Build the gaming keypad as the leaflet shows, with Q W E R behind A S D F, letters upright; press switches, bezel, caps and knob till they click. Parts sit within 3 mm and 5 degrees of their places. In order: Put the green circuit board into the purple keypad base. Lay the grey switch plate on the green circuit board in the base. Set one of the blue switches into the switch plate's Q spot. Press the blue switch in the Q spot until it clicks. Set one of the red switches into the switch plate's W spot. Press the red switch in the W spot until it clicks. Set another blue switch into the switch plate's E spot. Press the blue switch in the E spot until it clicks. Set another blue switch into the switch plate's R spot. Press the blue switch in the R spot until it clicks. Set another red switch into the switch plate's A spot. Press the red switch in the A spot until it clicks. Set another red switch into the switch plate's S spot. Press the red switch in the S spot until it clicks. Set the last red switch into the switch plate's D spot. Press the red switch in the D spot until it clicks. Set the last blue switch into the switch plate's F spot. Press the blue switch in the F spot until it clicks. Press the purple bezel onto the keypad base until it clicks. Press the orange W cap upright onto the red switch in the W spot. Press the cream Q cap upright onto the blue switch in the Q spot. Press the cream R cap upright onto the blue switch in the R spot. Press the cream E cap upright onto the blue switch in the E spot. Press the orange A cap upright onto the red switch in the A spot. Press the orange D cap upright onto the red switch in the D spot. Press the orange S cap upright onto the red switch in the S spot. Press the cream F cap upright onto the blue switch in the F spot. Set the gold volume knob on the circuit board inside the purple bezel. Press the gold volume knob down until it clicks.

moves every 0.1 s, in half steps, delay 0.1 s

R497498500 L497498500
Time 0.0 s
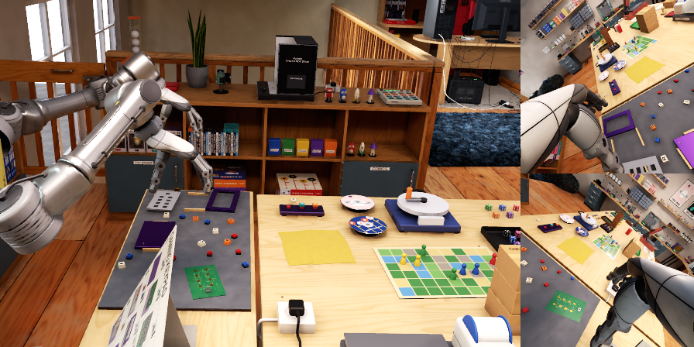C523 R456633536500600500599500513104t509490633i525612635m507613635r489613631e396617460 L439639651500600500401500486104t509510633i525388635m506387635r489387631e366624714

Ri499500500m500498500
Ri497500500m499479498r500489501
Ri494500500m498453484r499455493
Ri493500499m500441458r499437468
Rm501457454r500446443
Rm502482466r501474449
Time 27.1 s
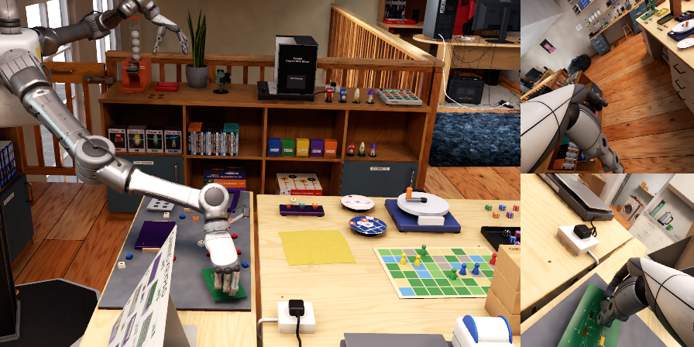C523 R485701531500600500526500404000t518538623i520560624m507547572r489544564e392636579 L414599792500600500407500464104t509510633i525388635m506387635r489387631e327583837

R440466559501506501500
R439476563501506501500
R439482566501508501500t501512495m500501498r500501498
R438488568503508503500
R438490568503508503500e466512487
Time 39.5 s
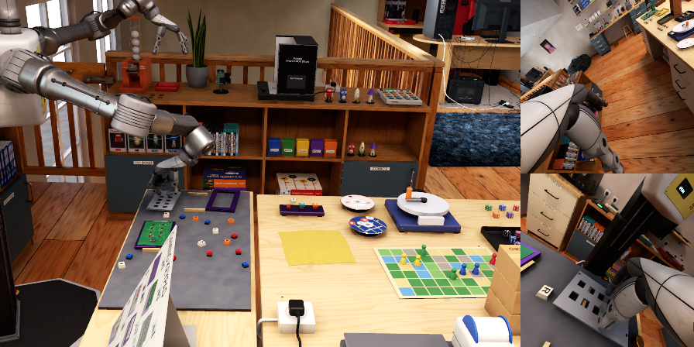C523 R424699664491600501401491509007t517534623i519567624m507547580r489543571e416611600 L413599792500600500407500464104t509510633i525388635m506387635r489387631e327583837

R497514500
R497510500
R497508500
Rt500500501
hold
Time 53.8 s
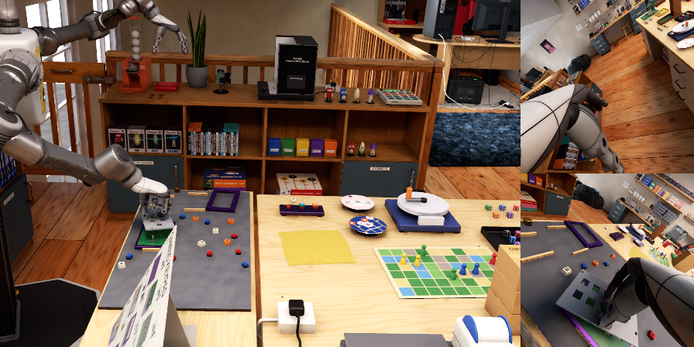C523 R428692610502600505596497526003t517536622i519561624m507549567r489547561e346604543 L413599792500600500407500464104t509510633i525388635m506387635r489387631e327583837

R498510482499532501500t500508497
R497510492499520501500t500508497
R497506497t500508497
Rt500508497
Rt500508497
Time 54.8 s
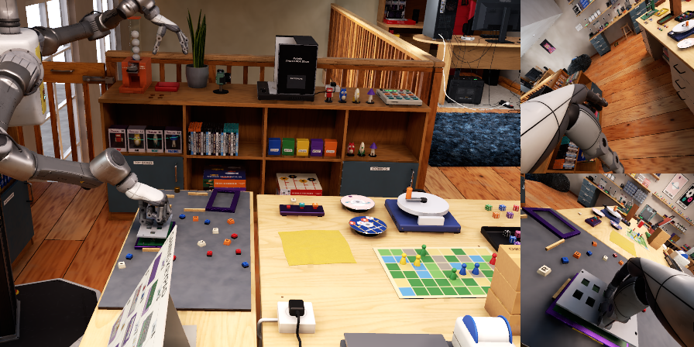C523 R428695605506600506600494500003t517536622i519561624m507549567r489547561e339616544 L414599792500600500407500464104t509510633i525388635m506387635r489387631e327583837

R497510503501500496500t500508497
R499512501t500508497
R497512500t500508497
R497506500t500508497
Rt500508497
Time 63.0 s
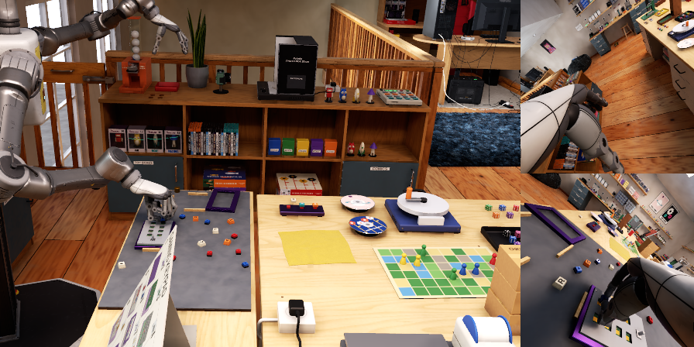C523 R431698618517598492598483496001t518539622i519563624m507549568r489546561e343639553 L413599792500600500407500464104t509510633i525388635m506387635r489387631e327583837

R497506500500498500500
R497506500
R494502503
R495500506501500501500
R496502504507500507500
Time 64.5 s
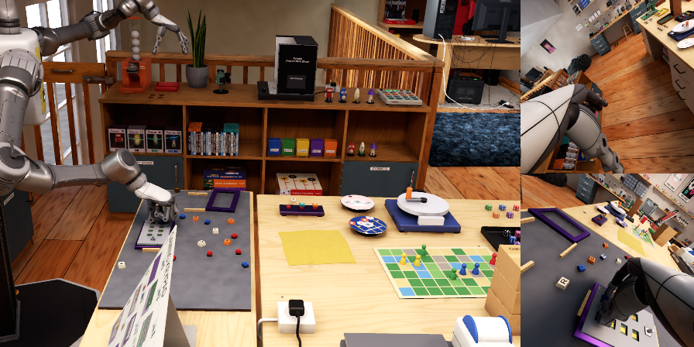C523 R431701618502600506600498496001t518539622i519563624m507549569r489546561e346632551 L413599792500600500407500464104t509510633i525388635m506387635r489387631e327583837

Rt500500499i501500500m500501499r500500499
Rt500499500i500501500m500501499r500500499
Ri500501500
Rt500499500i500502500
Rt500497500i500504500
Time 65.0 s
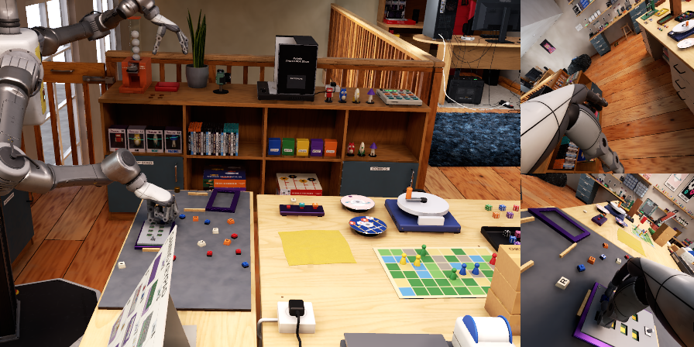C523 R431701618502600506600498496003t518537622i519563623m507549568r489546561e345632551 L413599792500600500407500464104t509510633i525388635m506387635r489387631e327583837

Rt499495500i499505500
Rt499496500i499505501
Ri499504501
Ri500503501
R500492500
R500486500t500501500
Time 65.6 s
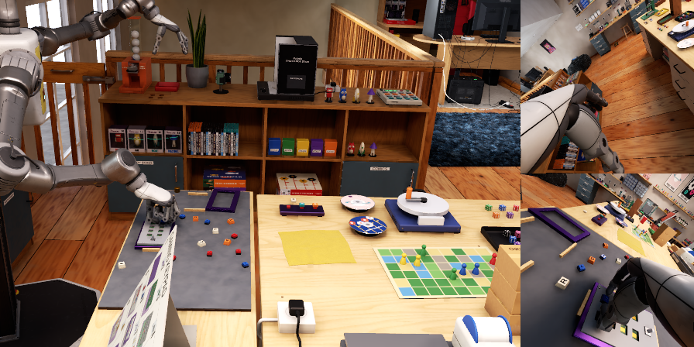C523 R431701618502600506600498496010t517533622i519569623m507549568r489546561e345632551 L413599792500600500407500464104t509510633i525388635m506387635r489387631e327583837

R501480501497500494500i500499500m500499503r500499503
R506476503495502487500m500499506r500499506
R513484504492502479500m500500506r500499506
R519494503490500475500t500499500m500500506r500499506
R513504504494500480500m500499505r500499505
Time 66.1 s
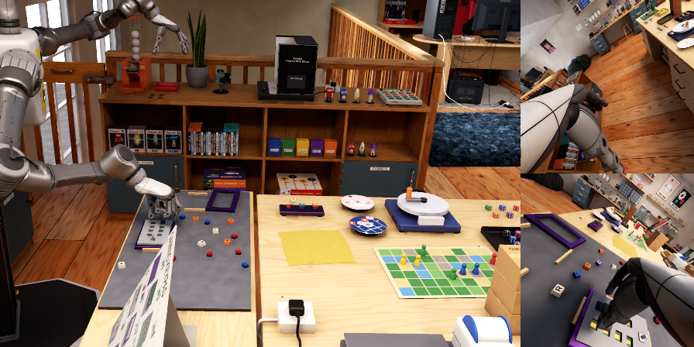C523 R433696618511599502599489495009t517534622i519569624m507548574r489545566e344634551 L413599792500600500407500464104t509510633i525388635m506387635r489387631e327583837

R504512501m500499505e495522512
R499518501e502512507
R497522500
R499522499
R500516500t499498503
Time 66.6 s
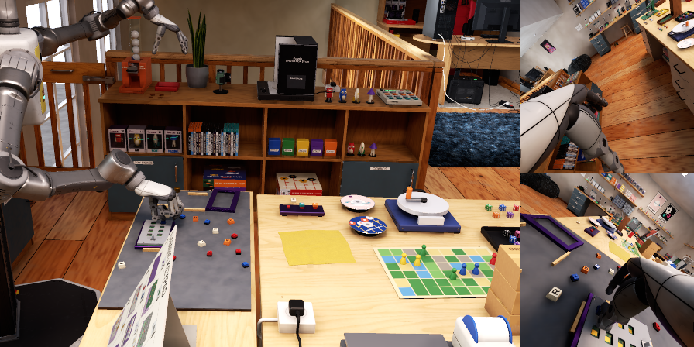C523 R435698618520598499598480496007t517534620i519569624m507547580r489544571e343639554 L413598792500600500407500464104t509510633i525388635m506387635r489387631e327583837

R501500499
R501486499t499497504
R500486500t499496504
Rt499498502
Rt500500499
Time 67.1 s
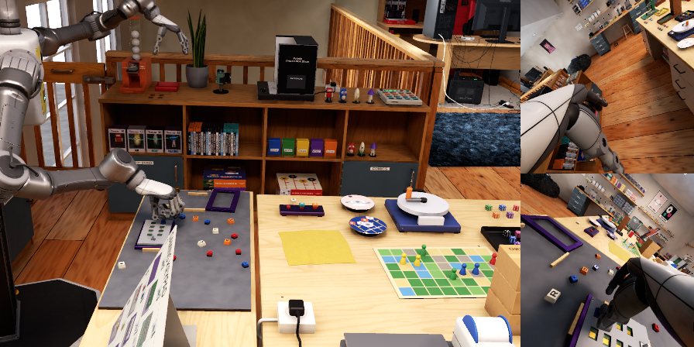C523 R436697618519598500598481496010t517532623i519569624m507547580r489544571e343638553 L414599792500600500407500464104t509510633i525388635m506387635r489387631e327583837

hold
R499496499i499500500
R500486497t500497500i499504500
R501476490499502501500t499496500
R505474462500506503500
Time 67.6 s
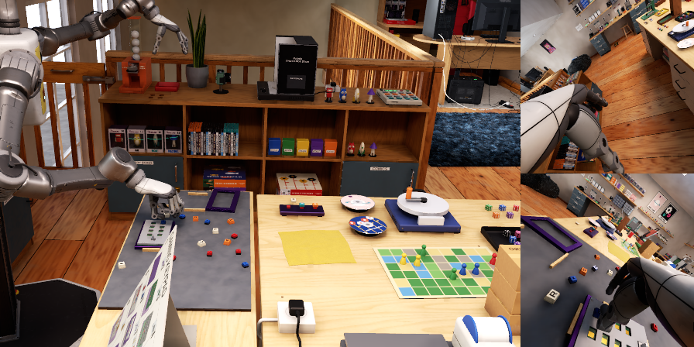C523 R436695618519598500598481496011t517532622i518570624m507547580r489544571e343638553 L414599792500600500407500464104t509510633i525388635m506387635r489387631e327583837

R510478430500510506500
R514484402500514506500e492430471
R519492387500518508500e492432473
R522498382500518508500e492440479
R522502382500518508500
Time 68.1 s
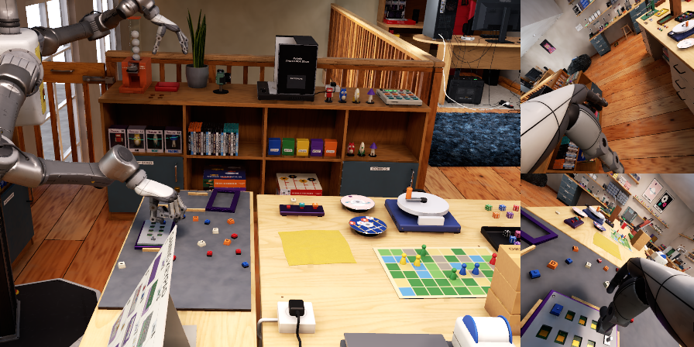C523 R439691598514599499598486485016t516528622i518573624m507547580r489544571e341623546 L413598792500600500407500464104t509510633i525388635m506387635r489387631e327583837

R519510387500518506500
R516516400500516506500
R510522427499510504500
R504522460499506501500
R499514486
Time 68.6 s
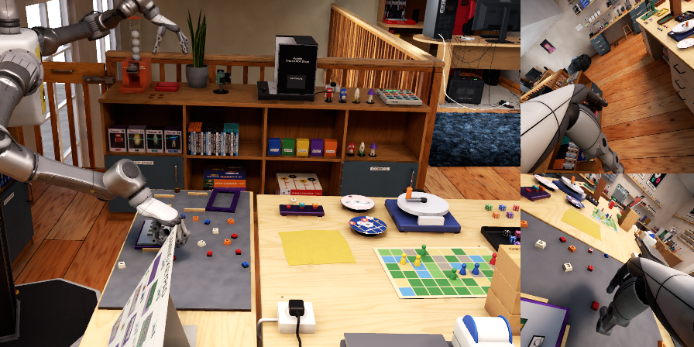C523 R444695571507600498596493472016t516528622i518573624m507547580r489544571e340615544 L413598792500600500407500464104t509510633i525388635m506387635r489387631e327583837

hold
hold
hold
R499498501
R500508508500496500500t500504500i500496500e509504502
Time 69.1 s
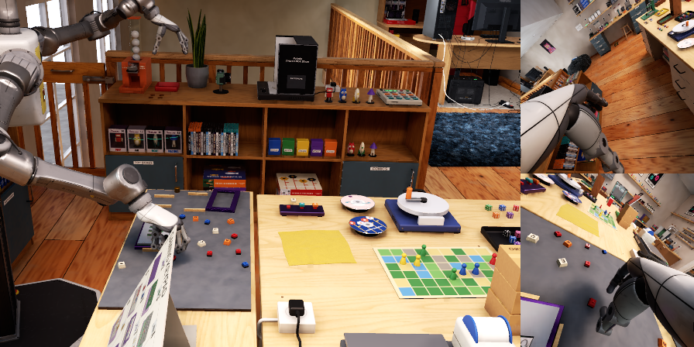C523 R444697569507600498595493471016t516528622i518573624m507547580r489544571e339617544 L413599792500600500407500464104t509510633i525388635m506387635r489387631e327583837

R504526520500488500500t501505500i501495500e513516507
R502534521500486500500t501505500i501495500
R499530513t501505500i501495500
R496520504t501505500i500495500
Rt501505500i500495500
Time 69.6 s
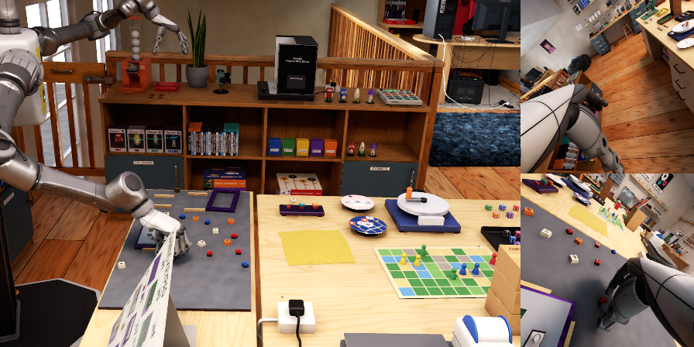C523 R445703572507600498597493478008t517533622i519568624m507547580r489544571e341621546 L414599792500600500407500464104t509510633i525388635m506387635r489387631e327583837

Rt501505500i500495500
Rt500501500i500499500
Rt500503499i501496498m500500499
Rt500506497i501493496m500500497r500500497
Rt500508497i501492496
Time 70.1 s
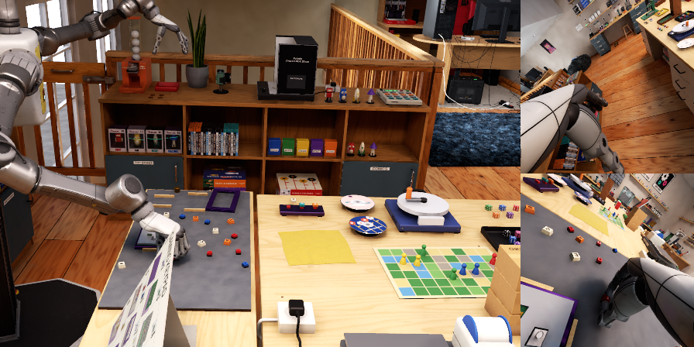C523 R445705572507600499597493478002t517538623i518564625m507547580r489544571e341622546 L413599792500600500407500464104t509510633i525388635m506387635r489387631e327583837

Rt500505498i500495498m500500497r500500497
Rt500504499i501497499m500500497r500500497
R499490501t500504499m500500497r500500497
R496474504499498499500t500504499m500500497r500501497
R487460529497496497500
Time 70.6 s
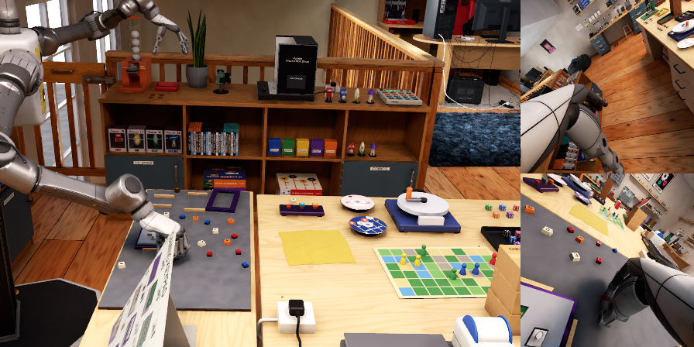C523 R445704572507600499597493478001t518538622i519563623m507547575r489544566e341622546 L414599792500600500407500464104t509510633i525388635m506387635r489387631e327583837

R475456569496490496500t500506498i500495498m500500498r500501498
R463466602494486495500t500507498i500494497m500500497r500501498e497512503
R457478621493484493500e502532510
R454490624491484492500t500508498i501493497m500501497r500501498e506548517
R457500618493484493500e508562524
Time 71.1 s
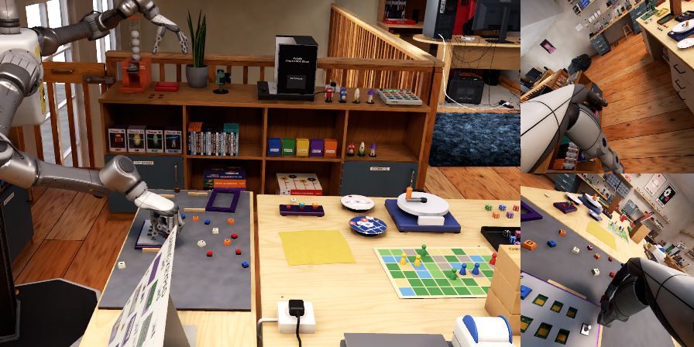C523 R438695591512599495598488487000t518539622i519563623m507547571r489545563e339623546 L413599792500600500407500464104t509510633i525388635m506387635r489387631e327583837

R466508593497488494500e508558524
R478516556498492496500
R490516526
Rt500507497m500500499r500501499
hold
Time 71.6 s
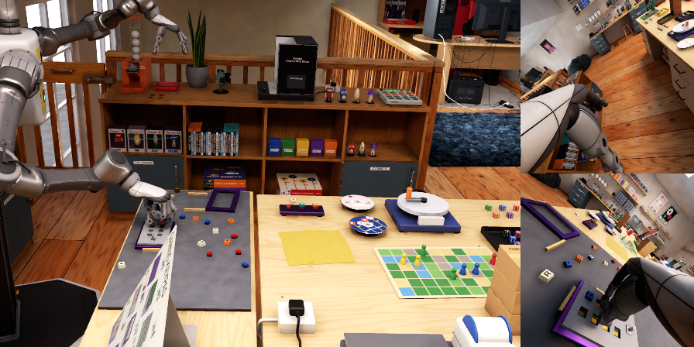C523 R431698611517598491598482497001t518539622i519563623m507548569r489546561e340635551 L413599792500600500407500464104t509510633i525388635m506387635r489387631e327583837

hold
R497502500501500501500
R497504500
R497506500
R496506502
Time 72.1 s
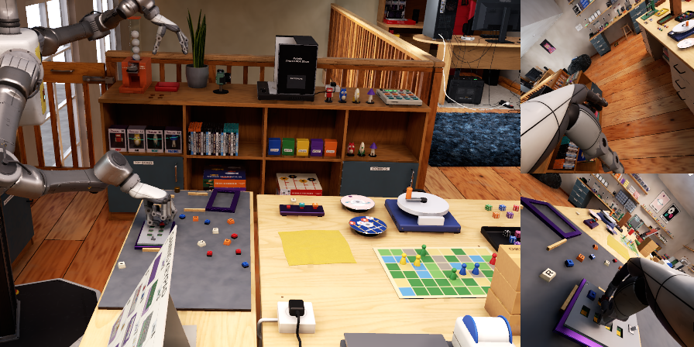C523 R431699611516598492599483497001t518539622i519563623m507548568r489547561e340636551 L413599792500600500407500464104t509510633i525388635m506387635r489387631e327583837

R493504505
R492502506501500501500
R494504503506500505500t500505498i501495498r500499500
R500502500510500512500t500505498m500500502r500499501
R503502497518500519500t500506498i501494498
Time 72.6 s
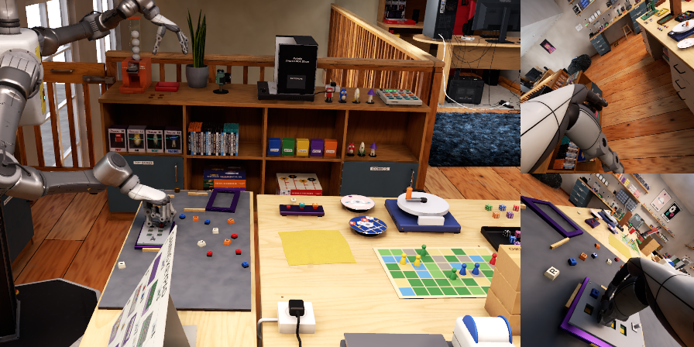C523 R431700612515599494599485496001t518539622i519563623m507548568r489547561e339636551 L413599792500600500407500464104t509510633i525388635m506387635r489387631e327583837

R504502496519498520500
R503502494513500512500
R500502497504500504500t500505499i501496499r500500501
hold
R499502499t500505499m500499502r500499502
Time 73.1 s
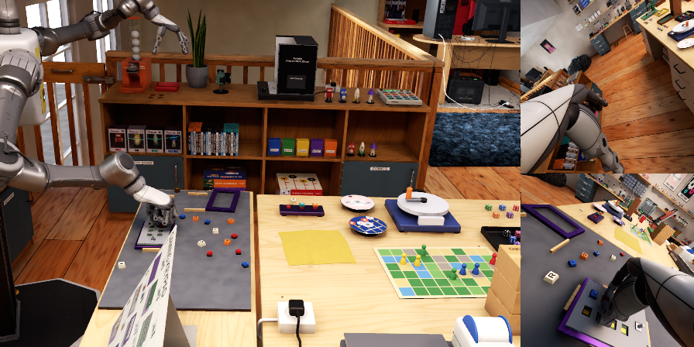C523 R431701612502600506600498496001t518539622i519563623m507548570r489546562e343629549 L413599792500600500407500464104t509510633i525388635m506387635r489387631e327583837

hold
Rt500504499i500497499
Rt500501500i500499500m500501499r500501499
Rt500499500i500501500
hold
Rt500499500i500501500
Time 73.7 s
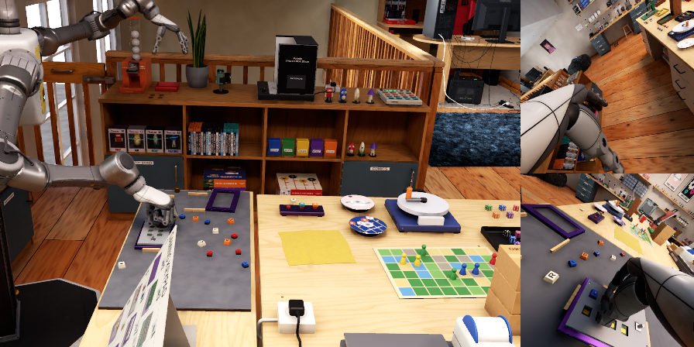C523 R431701612502600506600498496002t518538622i519563623m507548571r489546563e343629549 L413599792500600500407500464104t509510633i525388635m506387635r489387631e327583837

Rt500499500i500502500
Rt499496500i499504500
Rt499495500i499505500
Rt499495500i499505501
Ri499504501
R499498499t500497501
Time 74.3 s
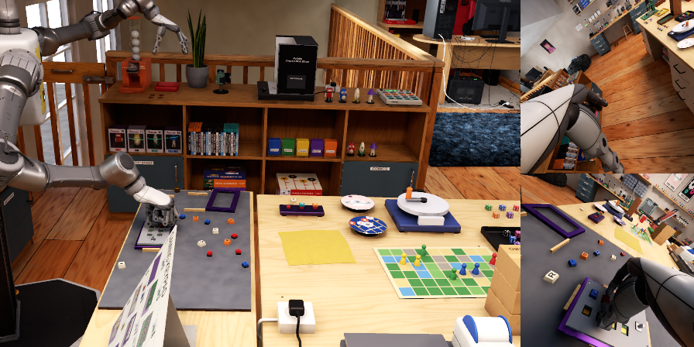C523 R431701612502600506600498496008t517534621i518567623m507549570r489546562e343629549 L413599792500600500407500464104t509510633i525388635m506387635r489387631e327583837

R499494499m500499510r500497509
R499486499t500503500i500498500m500498509r500497508
R501478501497500494500t500507498i501493498m500499504r500499504
R506476503497502489500t500508498i501492497m500500497r500500497e501502501
R513484504492502479500t500498501i500502501m499500502r500500502e491528510
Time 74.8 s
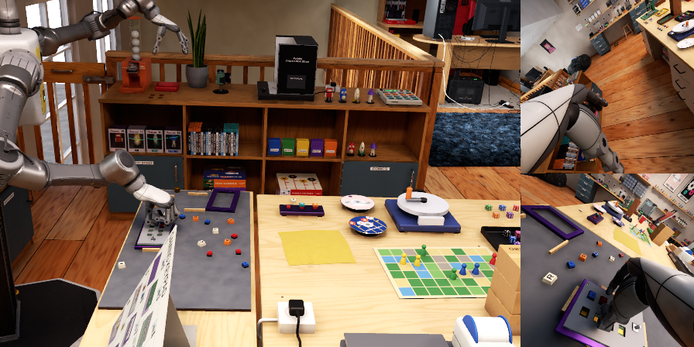C523 R432699612504600505600497496006t517534622i518567623m507547578r489543570e343628548 L414599792500600500407500464104t509510633i525388635m506387635r489387631e327583837

R519494503489500474500m499500502e481554521
R514504502494500480500i499505502e484546518
R504512501497500492500m500500501
R499518501
R497524500
